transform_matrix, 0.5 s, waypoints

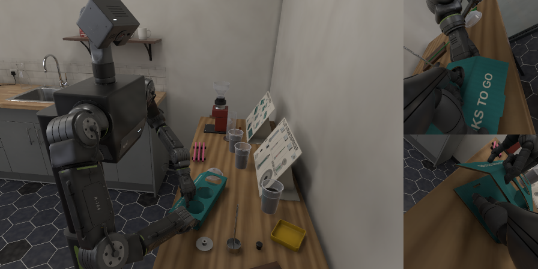R 303 5 -11, 1 -2 -100, 2 100 -2, 27, tips 46 87 63, 22 120 81, 3 132 82, -15 121 80, -34 103 72. L 268 137 52, -1 0 -100, -54 84 1, 43, tips 11 -2 100, 13 -78 102, 5 -36 62, -9 -34 56, -18 -33 50. Base. Camera 478 -725 808, -14 89 -43, 98 17 2
right matrix: -1.000 0.019 0.007 0.303 0.019 1.000 -0.016 0.005 -0.007 -0.016 -1.000 -0.011; gripper: 0.027; thumb: 0.046 0.087 0.063; index: 0.022 0.120 0.081; middle: 0.003 0.132 0.082; ring: -0.015 0.121 0.080; little: -0.034 0.103 0.072
left matrix: -0.843 -0.539 -0.010 0.268 -0.539 0.843 0.004 0.137 0.006 0.008 -1.000 0.052; gripper: 0.043; thumb: 0.011 -0.002 0.100; index: 0.013 -0.078 0.102; middle: 0.005 -0.036 0.062; ring: -0.009 -0.034 0.056; little: -0.018 -0.033 0.050
base: 0.000 0.000 0.000

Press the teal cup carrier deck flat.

right matrix: -1.000 -0.001 0.000 0.302 -0.001 0.996 -0.084 0.004 0.000 -0.084 -0.996 -0.017; gripper: 0.012; thumb: 0.047 0.087 0.063; index: 0.022 0.118 0.084; middle: 0.009 0.101 0.105; ring: -0.015 0.121 0.082; little: -0.034 0.102 0.071
left matrix: -0.934 -0.332 0.133 0.272 -0.347 0.930 -0.120 0.138 -0.083 -0.159 -0.984 0.042; gripper: 0.042; thumb: 0.010 -0.002 0.100; index: 0.013 -0.077 0.102; middle: 0.005 -0.037 0.063; ring: -0.009 -0.033 0.055
